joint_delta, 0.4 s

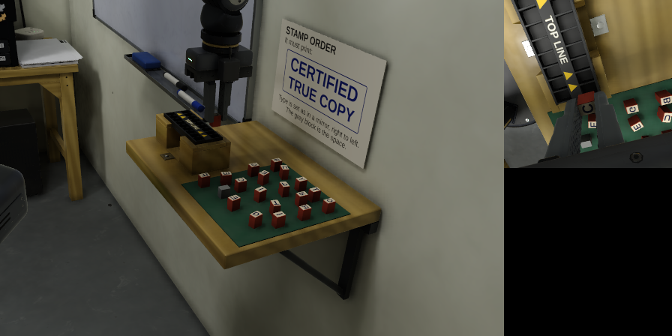R joints 47 42 82 0 56 -84, 388 -353 938, 0 0 -100, 60 -80 0, 16. Torso joints 528. Base. Camera -501 -464 1304, 88 3 -47, 9 -99 9

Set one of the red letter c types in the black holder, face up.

R498529504500467497484 B500500500
